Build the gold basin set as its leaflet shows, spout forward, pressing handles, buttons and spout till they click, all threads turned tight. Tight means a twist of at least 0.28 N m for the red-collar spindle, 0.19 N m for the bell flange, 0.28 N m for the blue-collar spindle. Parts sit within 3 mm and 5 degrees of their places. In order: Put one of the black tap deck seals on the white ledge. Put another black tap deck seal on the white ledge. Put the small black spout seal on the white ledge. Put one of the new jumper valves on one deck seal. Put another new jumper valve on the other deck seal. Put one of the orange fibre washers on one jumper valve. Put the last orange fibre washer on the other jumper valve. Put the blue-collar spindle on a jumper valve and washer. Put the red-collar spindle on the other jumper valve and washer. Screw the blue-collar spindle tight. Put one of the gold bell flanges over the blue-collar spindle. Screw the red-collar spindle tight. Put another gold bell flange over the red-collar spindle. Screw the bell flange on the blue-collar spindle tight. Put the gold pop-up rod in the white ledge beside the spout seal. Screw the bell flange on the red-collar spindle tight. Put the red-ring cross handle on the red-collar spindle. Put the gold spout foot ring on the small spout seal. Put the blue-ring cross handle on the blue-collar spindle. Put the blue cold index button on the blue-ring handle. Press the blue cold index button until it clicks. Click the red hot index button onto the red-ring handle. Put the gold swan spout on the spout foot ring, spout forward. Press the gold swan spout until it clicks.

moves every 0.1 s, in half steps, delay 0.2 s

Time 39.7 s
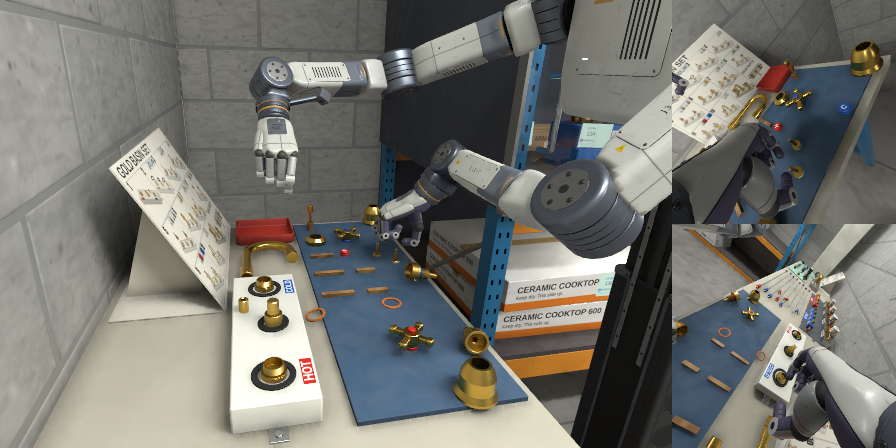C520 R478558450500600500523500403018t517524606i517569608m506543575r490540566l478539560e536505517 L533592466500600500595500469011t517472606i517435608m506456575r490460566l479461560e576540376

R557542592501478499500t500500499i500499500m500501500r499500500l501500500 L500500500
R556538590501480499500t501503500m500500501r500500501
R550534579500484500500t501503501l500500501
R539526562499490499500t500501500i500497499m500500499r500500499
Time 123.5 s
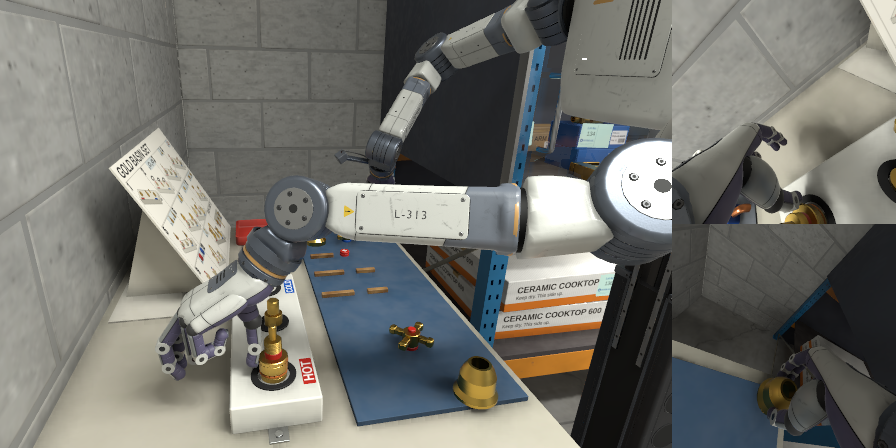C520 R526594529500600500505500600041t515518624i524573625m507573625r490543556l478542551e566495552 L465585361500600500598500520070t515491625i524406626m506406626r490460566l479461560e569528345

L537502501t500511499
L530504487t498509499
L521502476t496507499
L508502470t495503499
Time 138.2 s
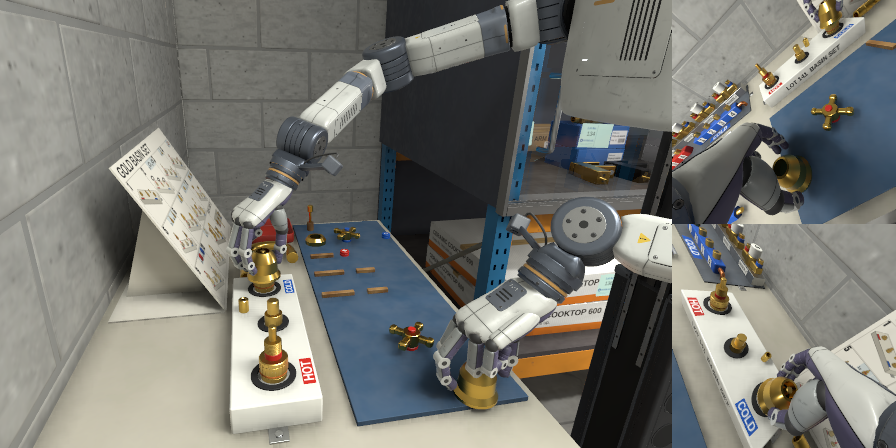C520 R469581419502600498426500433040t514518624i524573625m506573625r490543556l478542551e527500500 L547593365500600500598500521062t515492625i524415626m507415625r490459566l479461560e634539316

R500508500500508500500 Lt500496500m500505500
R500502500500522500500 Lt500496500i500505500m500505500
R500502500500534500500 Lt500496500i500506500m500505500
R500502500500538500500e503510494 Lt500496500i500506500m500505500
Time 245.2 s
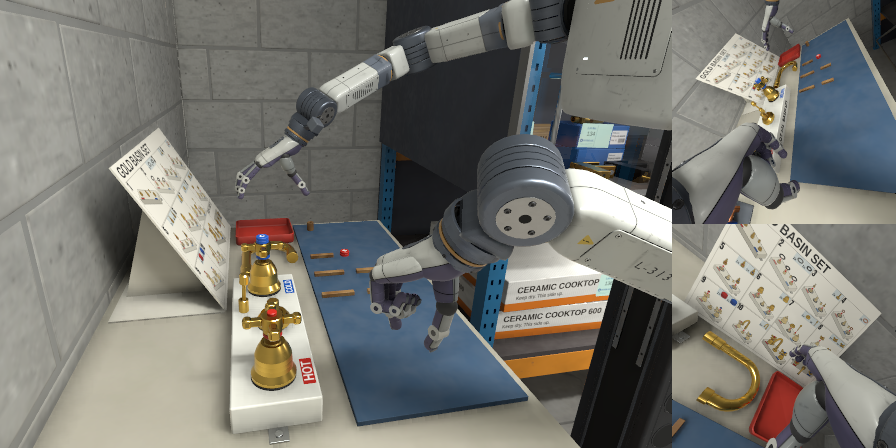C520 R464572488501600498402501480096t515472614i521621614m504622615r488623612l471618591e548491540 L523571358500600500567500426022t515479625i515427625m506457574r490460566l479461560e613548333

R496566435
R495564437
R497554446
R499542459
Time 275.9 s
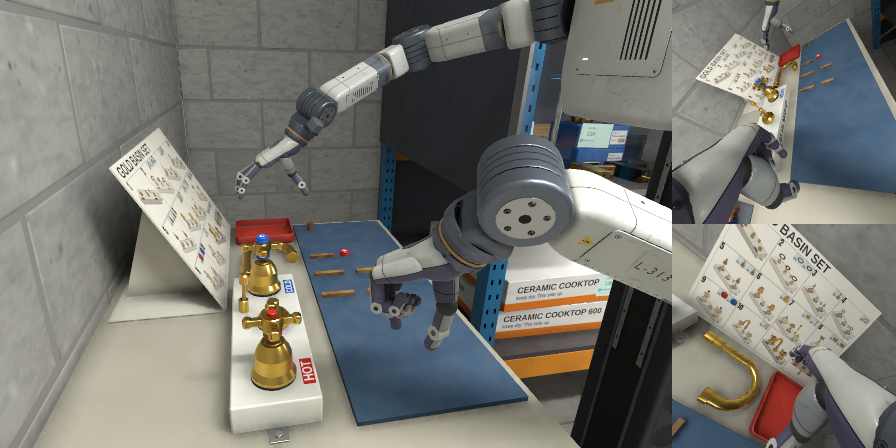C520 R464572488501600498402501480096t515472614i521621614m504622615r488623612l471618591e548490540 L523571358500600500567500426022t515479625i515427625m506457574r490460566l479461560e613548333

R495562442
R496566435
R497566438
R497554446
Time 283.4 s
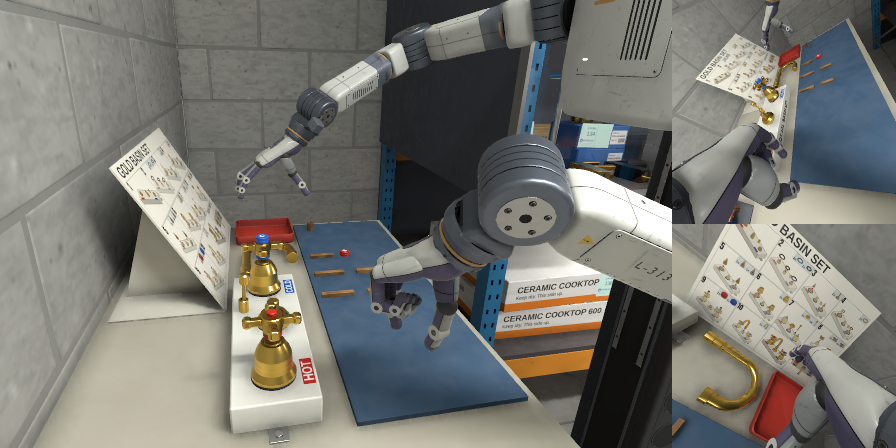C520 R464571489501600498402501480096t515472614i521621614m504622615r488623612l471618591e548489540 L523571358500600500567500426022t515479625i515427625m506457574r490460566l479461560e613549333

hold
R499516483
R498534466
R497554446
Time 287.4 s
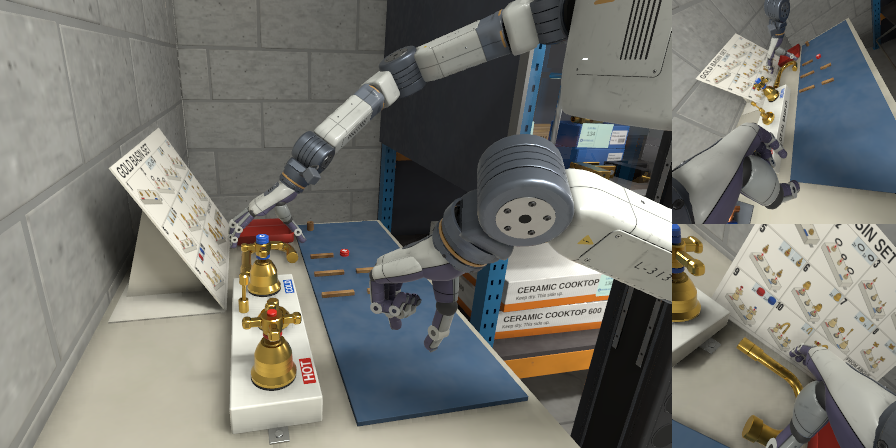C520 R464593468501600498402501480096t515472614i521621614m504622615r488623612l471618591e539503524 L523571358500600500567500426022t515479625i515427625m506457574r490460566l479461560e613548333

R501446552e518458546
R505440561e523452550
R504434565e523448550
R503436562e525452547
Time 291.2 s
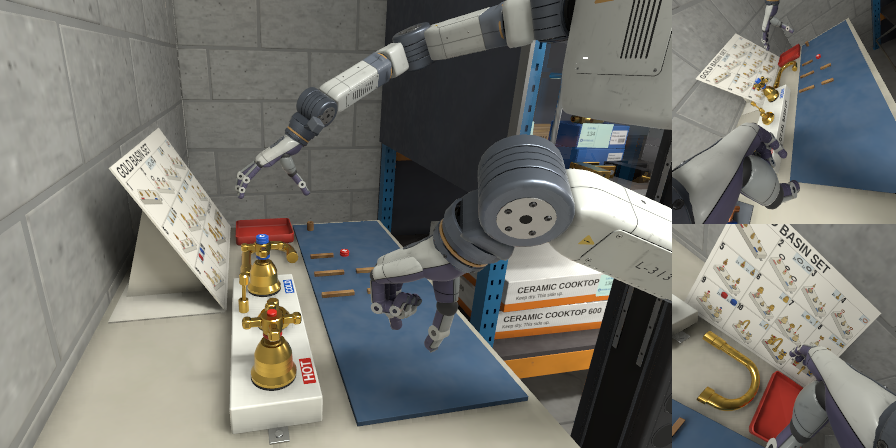C520 R464571489501600498402501480096t515472614i521621614m504622615r488623612l471618591e548489540 L523572358500600500567500426022t515479625i515427625m506457574r490460566l479461560e613548333

R499516483
R498534466
R497554446
R494562441e471536455
R496568435e470542449
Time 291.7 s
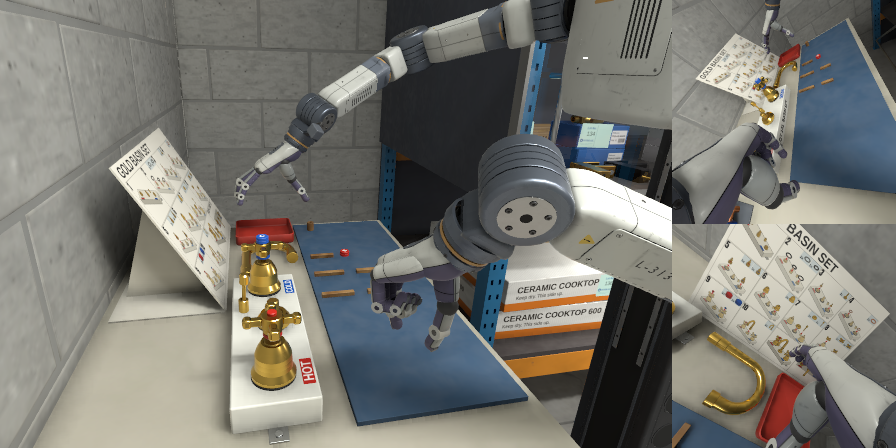C520 R464575485502600498402501480096t515472614i521621614m504622615r488623612l471618591e546491538 L523571358500600500567500426022t515479625i515427625m506457574r490460566l479461560e613548333

R497564438e472540448
R500556446
R498542458
R500524476
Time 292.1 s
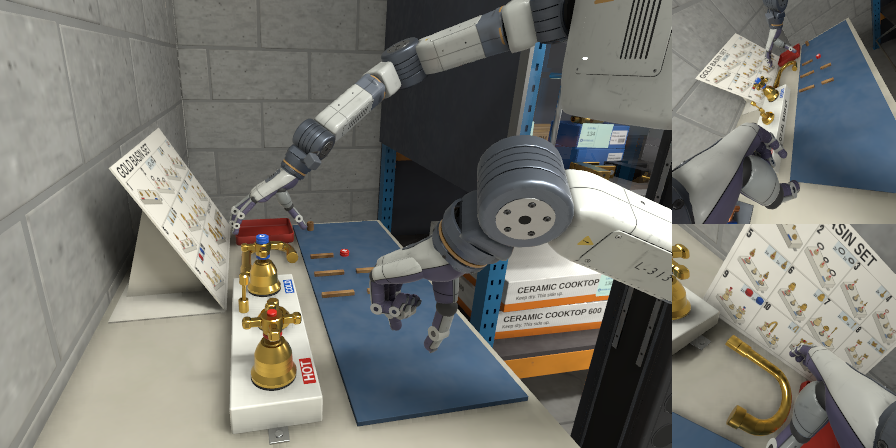C520 R464588472502600498402501480096t515472614i521621614m504622615r488623612l471618591e541498529 L523572358500600500567500426022t515479625i515427625m506457574r490460566l479461560e613548333

R500508492
hold
hold
R501484517
R502466534
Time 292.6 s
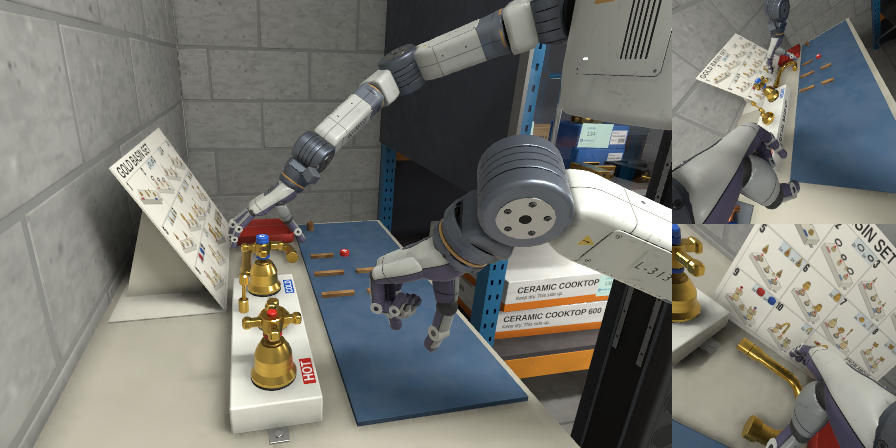C520 R464592468501600498402501480096t515472614i521621614m504622615r488623612l471618591e539503524 L523571358500600500567500426022t515479625i515427625m506457574r490460566l479461560e613548333

R501446552
R503438559
R502432566
R504434565
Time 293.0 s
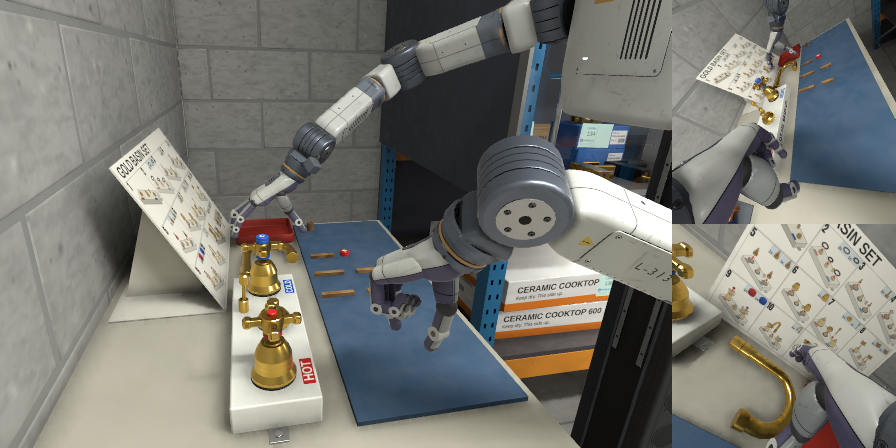C520 R464585475501600499402501480096t515472614i521621614m504622615r488623612l471618591e542497531 L523572358500600500567500426022t515479625i515427625m506457574r490460566l479461560e613548333

R503446554
R502458540e519468527
R500476521
hold
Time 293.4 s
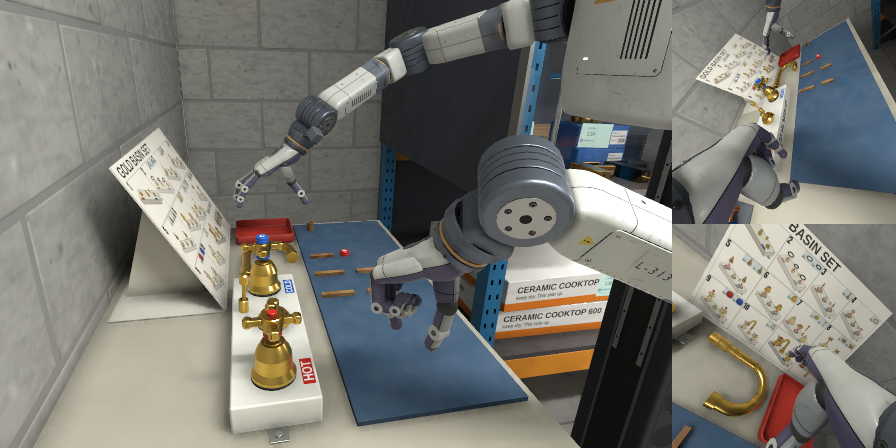C520 R464573487501600498402501480096t515472614i521621614m504622615r488623612l471618591e547490540 L523571358500600500567500426022t515479625i515427625m506457574r490460566l479461560e613548333

R500500500
hold
hold
R499518483
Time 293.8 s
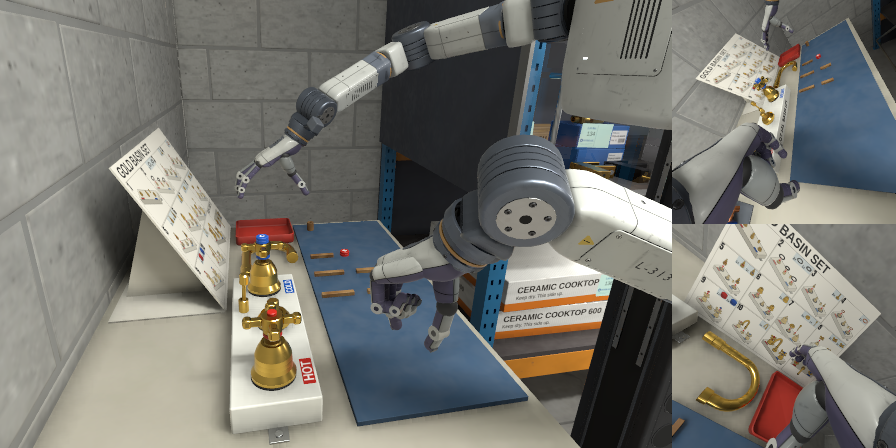C520 R464571489501600498402501480096t515472614i521621614m504622615r488623612l471618591e548488540 L523572358500600500567500426022t515479625i515427625m506457574r490460566l479461560e613548333

R498536466
R497554446
R495560439
R496566435
R497564438
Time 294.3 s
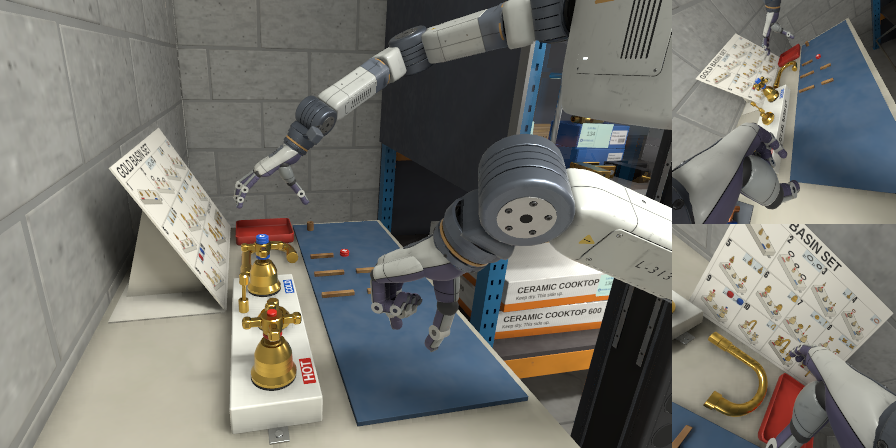C520 R464577483502600498402501480096t515472614i521621614m504622615r488623612l471618591e545492536 L523571358500600500567500426022t515479625i515427625m506457574r490460566l479461560e613548333

R499554448
R499542459
R499524477e490512478
hold
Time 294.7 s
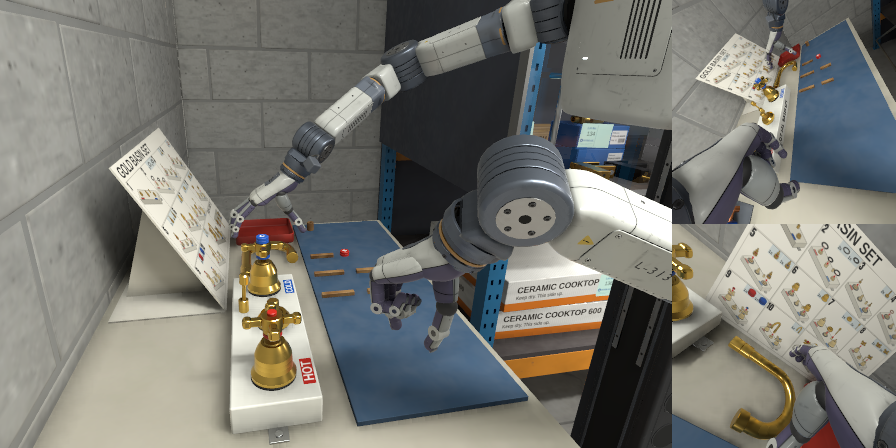C520 R464590470502600498402501480096t515472614i521621614m504622615r488623612l471618591e540502525 L523572358500600500567500426022t515479625i515427625m506457574r490460566l479461560e613548333

hold
hold
R502484515
R502466534
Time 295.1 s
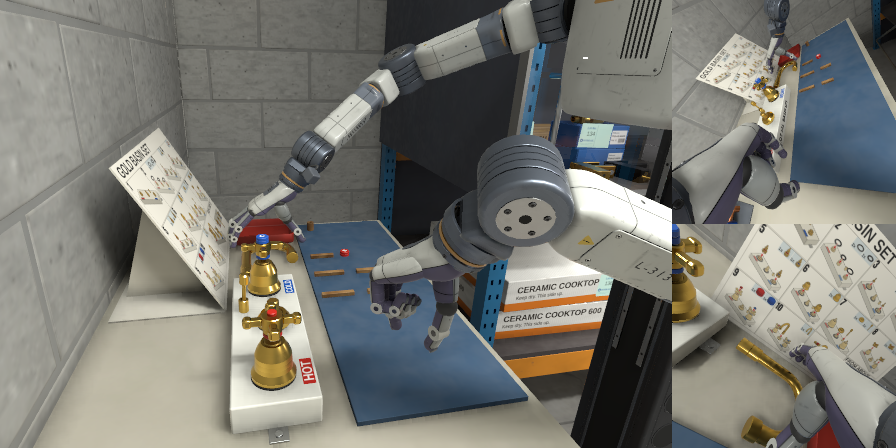C520 R463592468501600498402501480096t515472614i521621614m504622615r488623612l471618591e539502524 L523572358500600500567500426022t515479625i515427625m506457574r490460566l479461560e613548333

R501446552
R503438562
R505434566
R503436562
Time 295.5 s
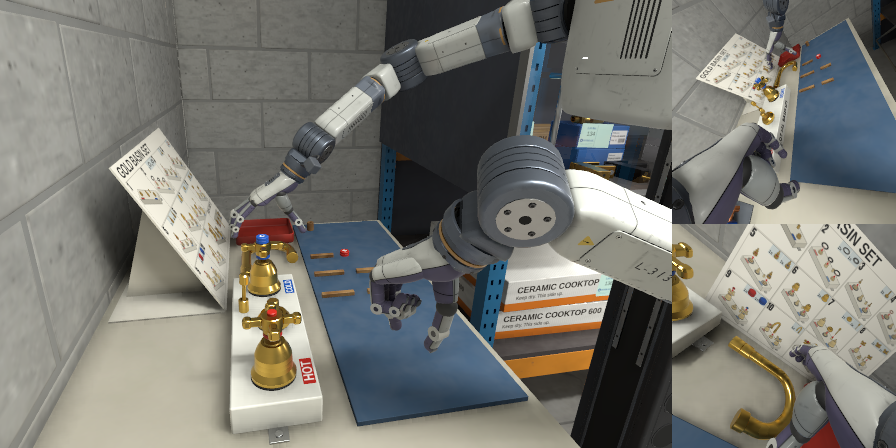C520 R464587473501600498402501480096t515472614i521621614m504622615r488623612l471618591e541499529 L523572358500600500567500426022t515479625i515427625m506457574r490460566l479461560e613548333

R501444552
R501458541
R501476523
hold
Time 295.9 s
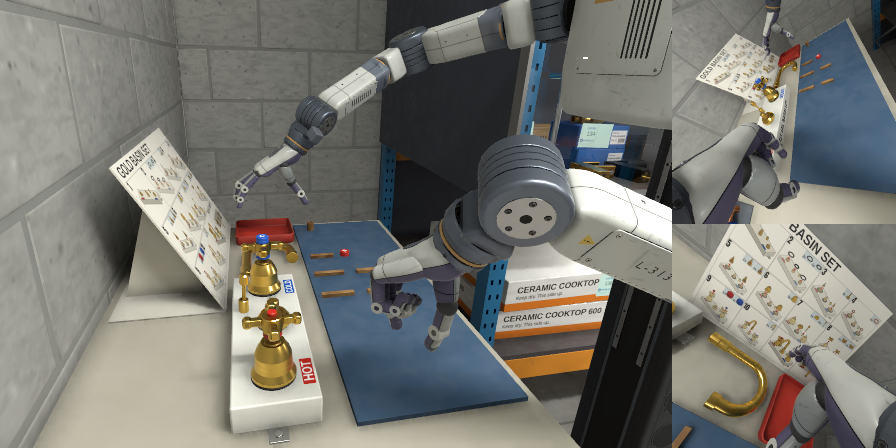C520 R464573487501600498402501480096t515472614i521621614m504622615r488623612l471618591e547490540 L523571358500600500567500426022t515479625i515427625m506457574r490460566l479461560e613548333

hold
hold
hold
R499518486e487500488
R500534467e479514476
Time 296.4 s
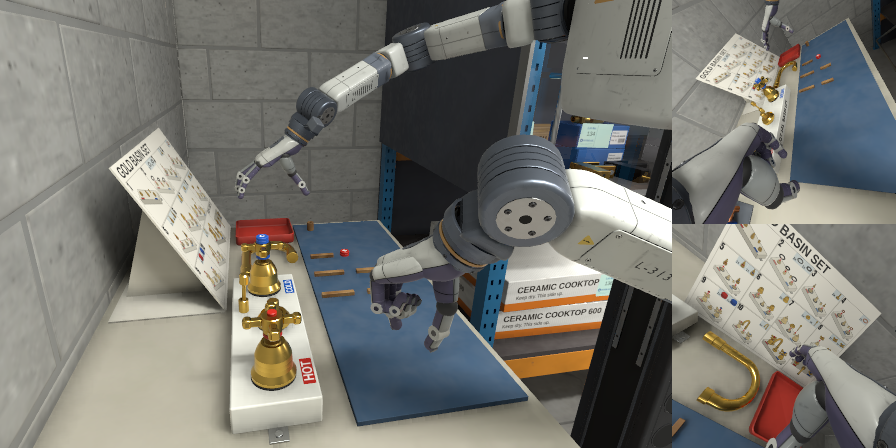C520 R464571489501600498402501480096t515472614i521621614m504622615r488623612l471618591e548489540 L523572358500600500567500426022t515479625i515427625m506457574r490460566l479461560e613548333

R497552446
R495562439
R496568435
R497564438
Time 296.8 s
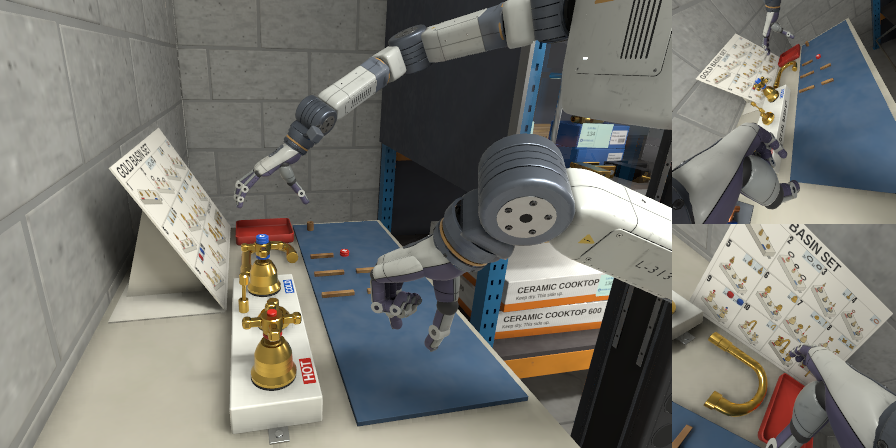C520 R464579482502600498402501480096t515472614i521621614m504622615r488623612l471618591e543494534 L523571358500600500567500426022t515479625i515427625m506457574r490460566l479461560e613548333

R497554446
R499542459
R499524477
hold
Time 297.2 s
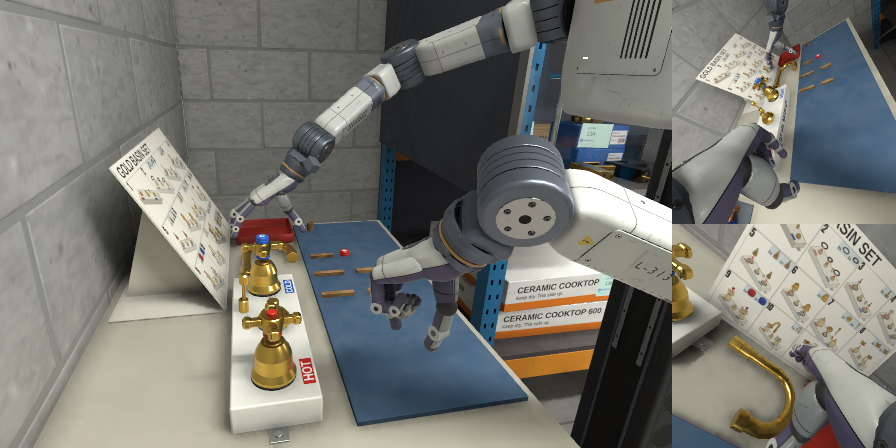C520 R464590471502600498402501480096t515472614i521621614m504622615r488623612l471618591e540501526 L523572358500600500567500426022t515479625i515427625m506457574r490460566l479461560e613548333

hold
hold
R501482517
R502464534
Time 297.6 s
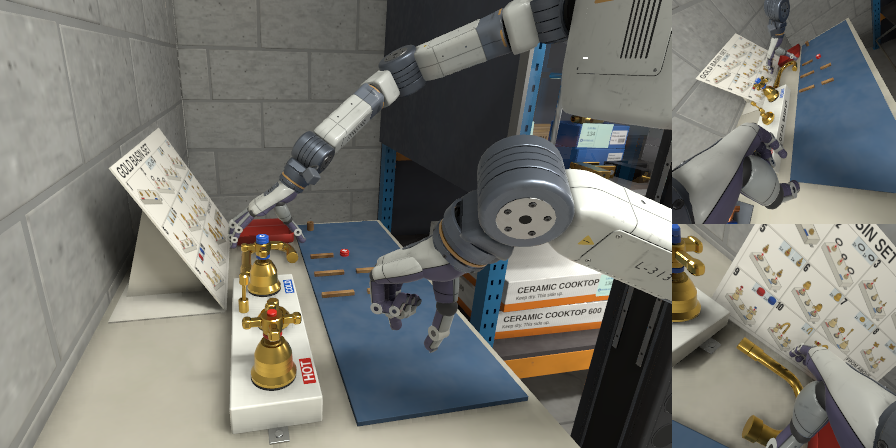C520 R463593468502600498402501480096t515472614i521621614m504622615r488623612l471618591e539503524 L523572358500600500567500426022t515479625i515427625m506457574r490460566l479461560e613548333

R501446552e515456546
R505440561
R504434565
R503436562
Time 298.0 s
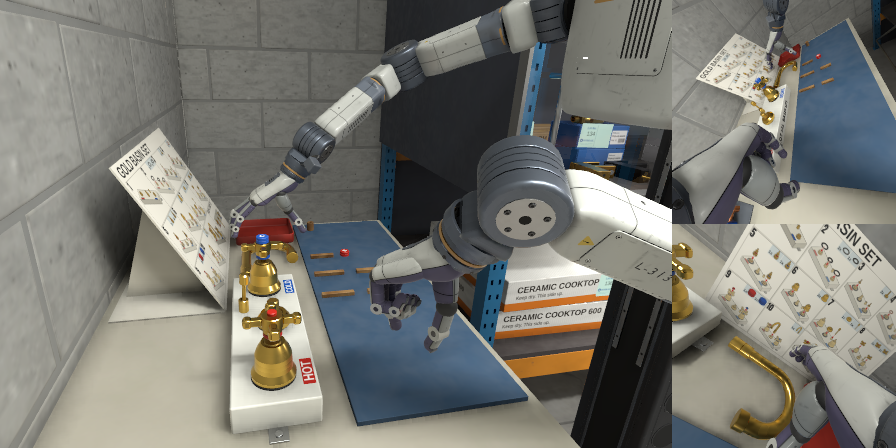C520 R464585475501600499402501480096t515472614i521621614m504622615r488623612l471618591e542496531 L523572358500600500567500426022t515479625i515427625m506457574r490460566l479461560e613548333

R503444554
R501458541
R501476523
hold
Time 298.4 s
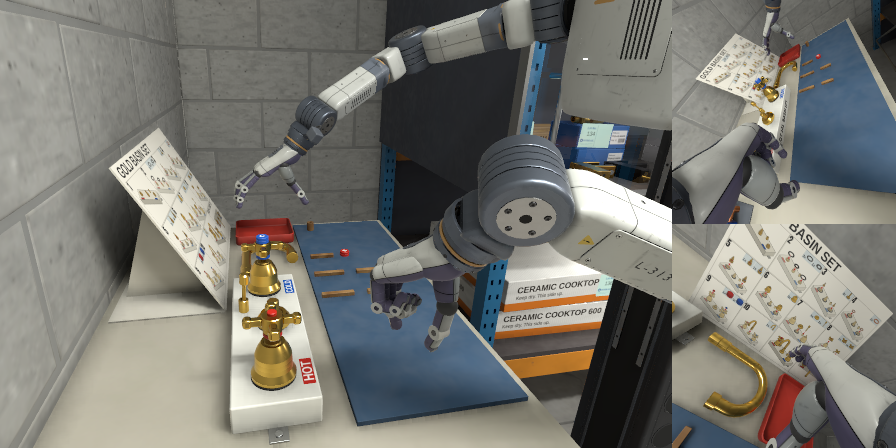C520 R464573487501600498402501480096t515472614i521621614m504622615r488623612l471618591e547489540 L523571358500600500567500426022t515479625i515427625m506457574r490460566l479461560e613548333

R500500500
hold
hold
hold
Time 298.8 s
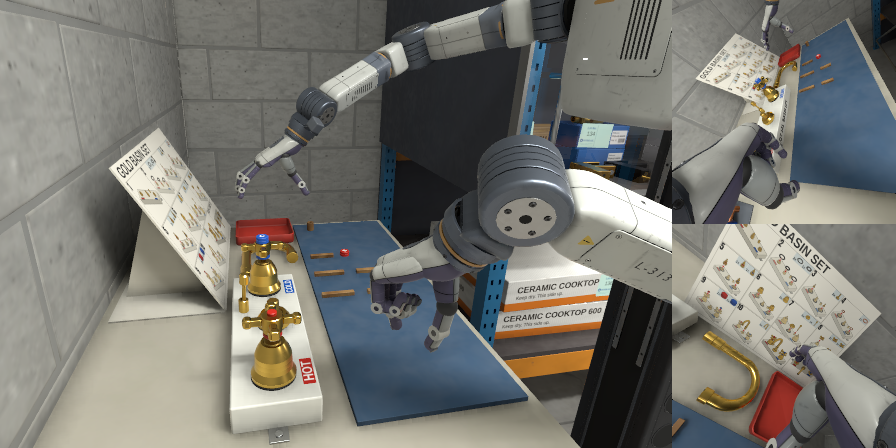C520 R464571489501600498402501480096t515472614i521621614m504622615r488623612l471618591e548488540 L523572358500600500567500426022t515479625i515427625m506457574r490460566l479461560e613548333

R501516484
R498534466
R497554446
R495562439e471536455
R496566435e470540449
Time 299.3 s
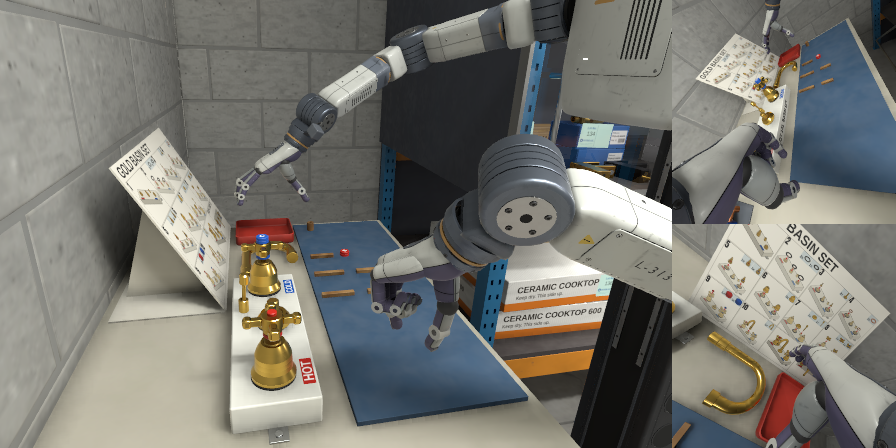C520 R464577483502600498402501480096t515472614i521621614m504622615r488623612l471618591e545492536 L523571358500600500567500426022t515479625i515427625m506457574r490460566l479461560e613548333

R497564438e472540448
R497554446
R499542459
R499524477
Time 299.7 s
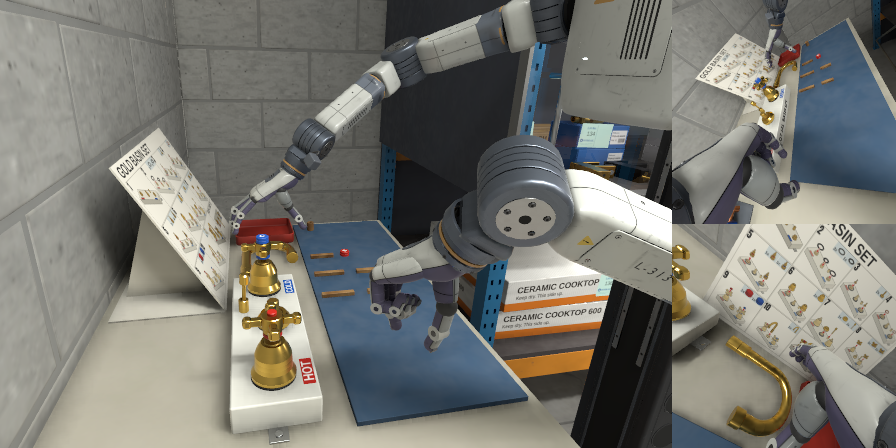C520 R464588472502600498402501480096t515472614i521621614m504622615r488623612l471618591e541498529 L523572358500600500567500426022t515479625i515427625m506457574r490460566l479461560e613548333

R500510492
hold
hold
R502484515
R502466534
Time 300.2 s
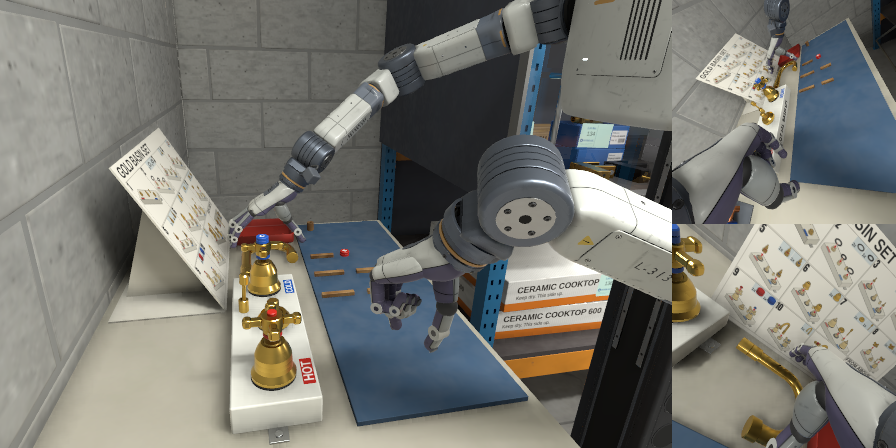C520 R463593468501600498402501480096t515472614i521621614m504622615r488623612l471618591e539502524 L523571358500600500567500426022t515479625i515427625m506457574r490460566l479461560e613549333

R501446552
R505438561
R505434566
R503436562
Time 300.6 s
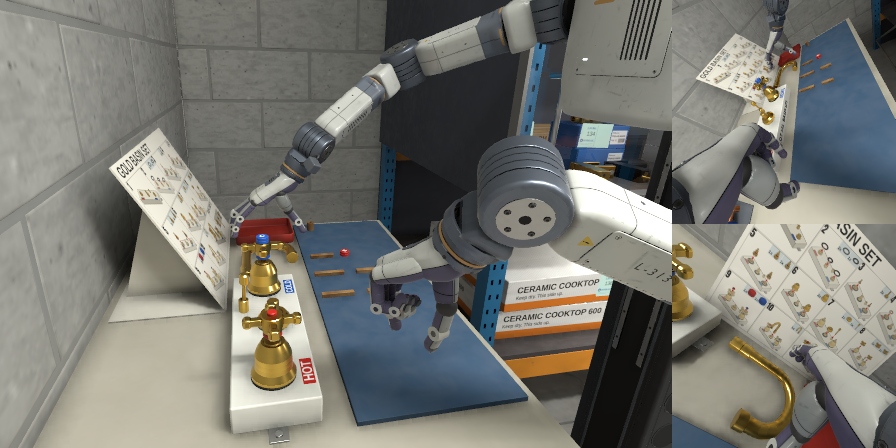C520 R464587473501600498402501480096t515472614i521621614m504622615r488623612l471618591e541498529 L523572358500600500567500426022t515479625i515427625m506457574r490460566l479461560e613549333

R501446552e523458537
R501458541
R500476524
hold
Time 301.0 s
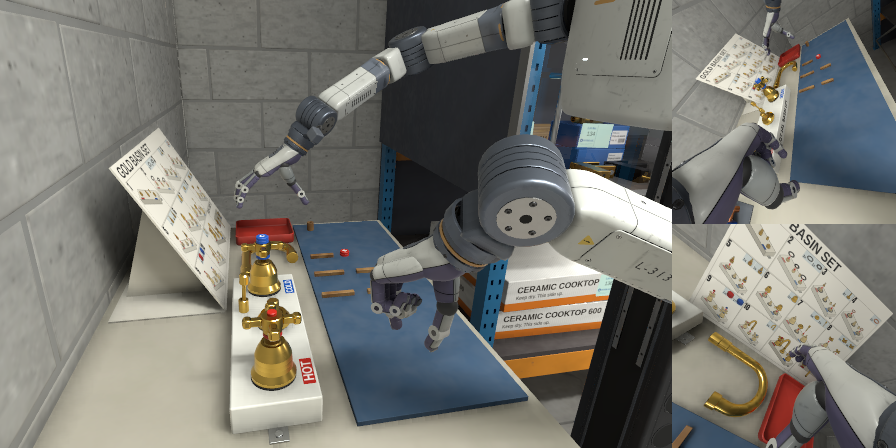C520 R464573487501600498402501480096t515472614i521621614m504622615r488623612l471618591e547489539 L523571358500600500567500426022t515479625i515427625m506457574r490460566l479461560e613548333

hold
hold
hold
R499516483
R498534466
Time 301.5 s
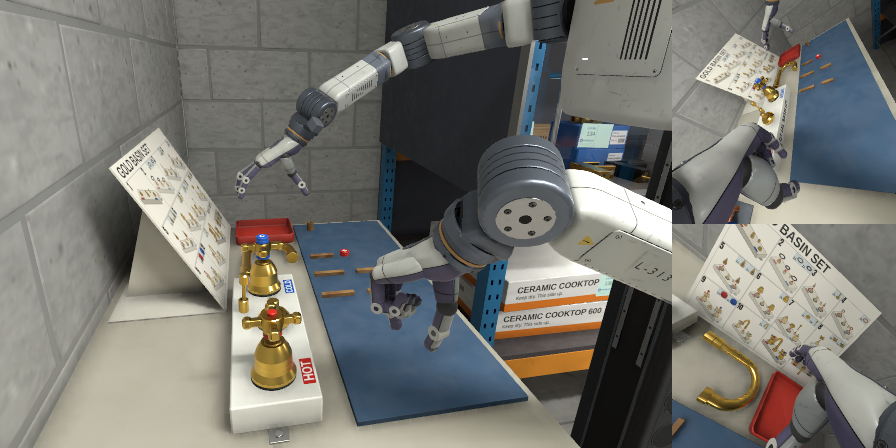C520 R464571489501600498402501480096t515472614i521621614m504622615r488623612l471618591e547488540 L523572358500600500567500426022t515479625i515427625m506457574r490460566l479461560e613548333

R499552448
R497562441
R498568434
R497566438
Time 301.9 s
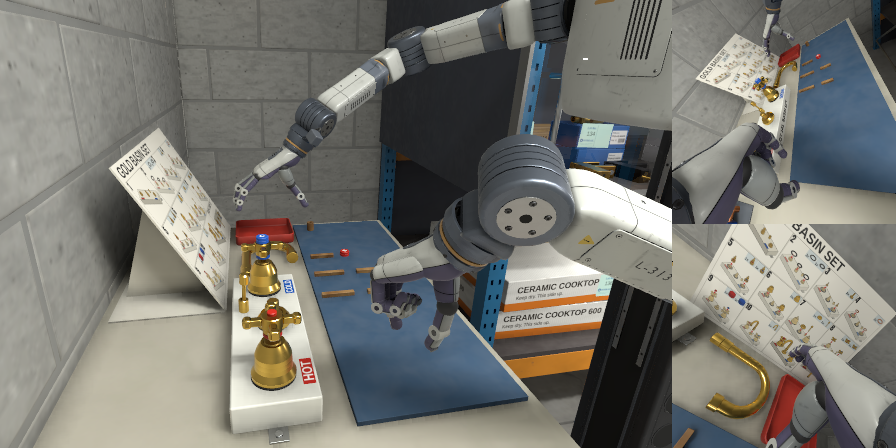C520 R464580480502600498402501480096t515472614i521621614m504622615r488623612l471618591e543494534 L523571358500600500567500426022t515479625i515427625m506457574r490460566l479461560e613548333

R497554446
R499542459
R500524476
hold
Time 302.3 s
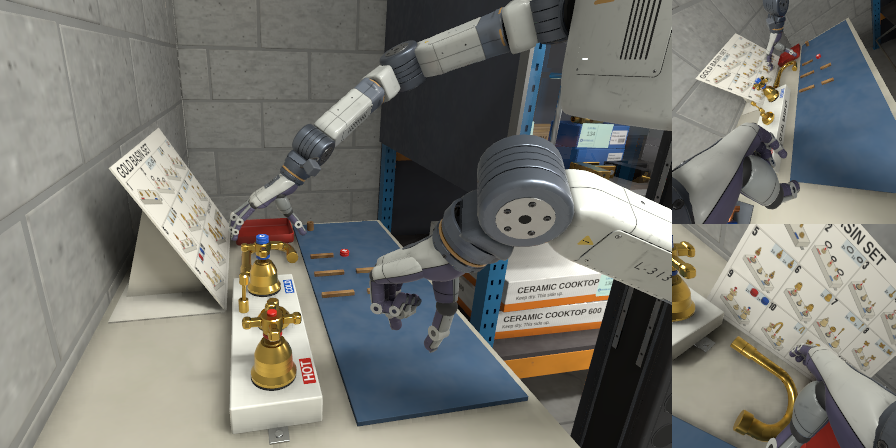C520 R464590470502600498402501480096t515472614i521621614m504622615r488623612l471618591e540500527 L523572358500600500567500426022t515479625i515427625m506457574r490460566l479461560e613548333

hold
hold
R501484517
R502466534e510470531
R501446552e517456544
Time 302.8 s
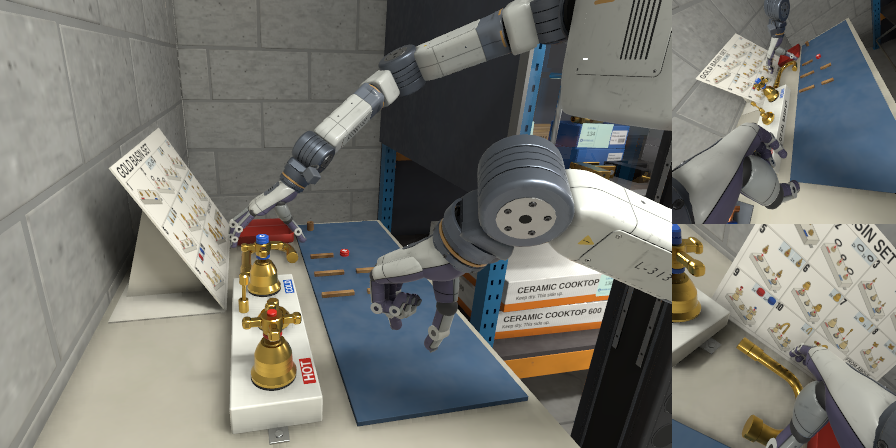C520 R464592468501600498402501480096t515472614i521621614m504622615r488623612l471618591e539502525 L523571358500600500567500426022t515479625i515427625m506457574r490460566l479461560e613548333

R502438561e518448549
R504434565e528454552
R503436562e530458548
R503444554
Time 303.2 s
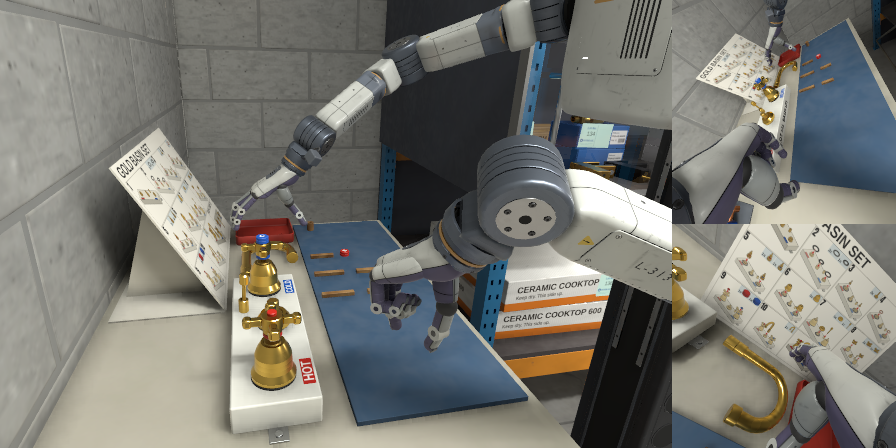C520 R464584477501600498402501480096t515472614i521621614m504622615r488623612l471618591e542496531 L523572358500600500567500426022t515479625i515427625m506457574r490460566l479461560e613548333

R502458542
R501476523
R499490510
hold
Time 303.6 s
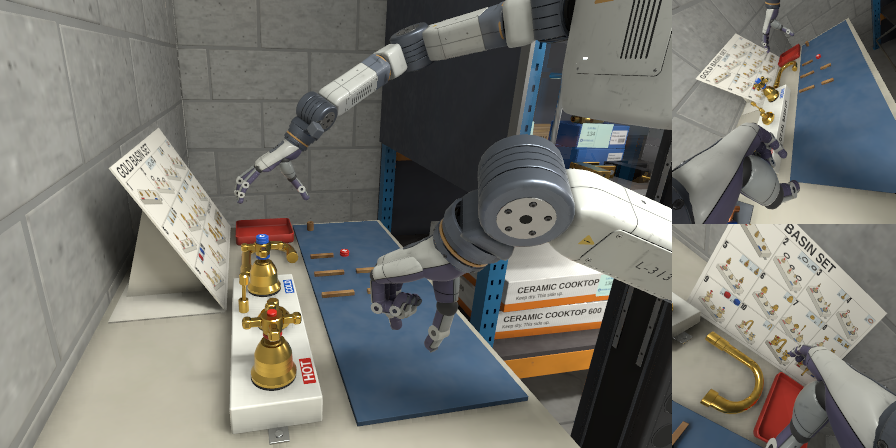C520 R464572488501600498402501480096t515472614i521621614m504622615r488623612l471618591e547488540 L523571358500600500567500426022t515479625i515427625m506457574r490460566l479461560e613548333

hold
R499518483
R498534466
R499554448
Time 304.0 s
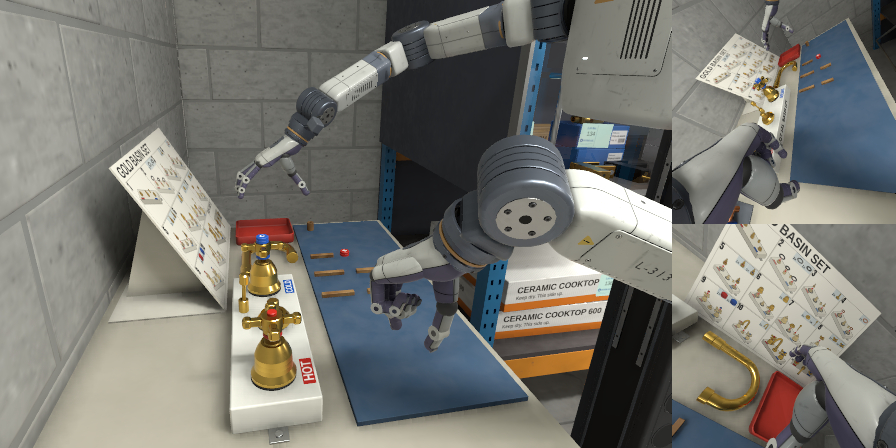C520 R464571489501600498402501480096t515472614i521621614m504622615r488623612l471618591e548488540 L523572358500600500567500426022t515479625i515427625m506457574r490460566l479461560e613548333

R495562439
R496568435
R495564437e470538446
R497554446e478534453
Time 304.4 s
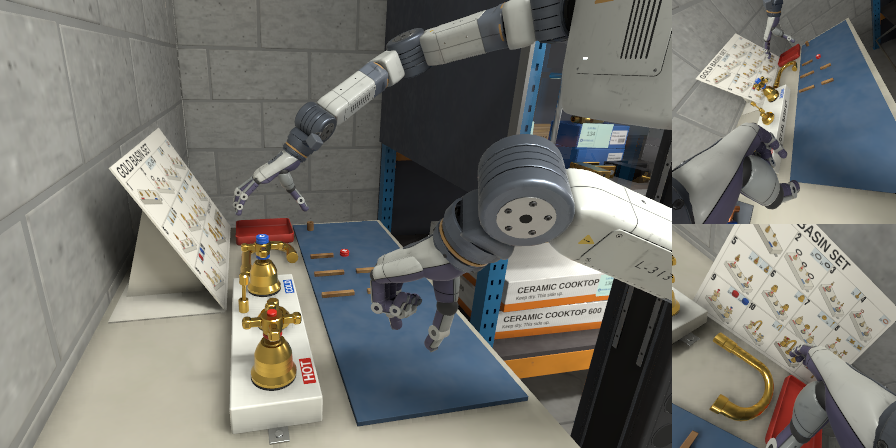C520 R464582478502600498402501480096t515472614i521621614m504622615r488623612l471618591e542496531 L523572358500600500567500426022t515479625i515427625m506457574r490460566l479461560e613548333

R499540459
R502524477
hold
hold
